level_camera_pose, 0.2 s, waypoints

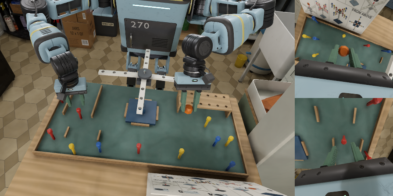R -254 663 541, 0 100 0, -98 0 -18, 42. L 179 534 435, 2 91 -42, -100 0 -6, 30. Base. Camera 1630, 5 75 66, 100 -7 0
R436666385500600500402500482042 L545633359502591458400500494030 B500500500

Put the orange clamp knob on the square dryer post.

L537623366503591458400499492018
